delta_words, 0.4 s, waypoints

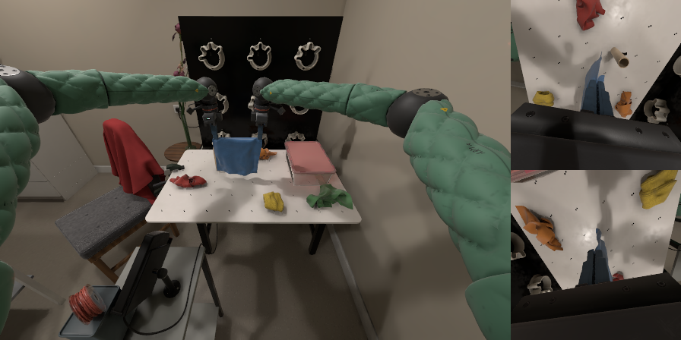R 22 393 789, -6 100 0, 0 0 -100, 2. L -186 392 789, 6 100 0, 0 0 100, 2. Base. Head 2 36. Camera 636, 0 60 80, 100 0 0

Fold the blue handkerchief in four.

R right 0 tipaway 0 close 2 L right 0 tipaway 0 open 1 B500500500 E500500
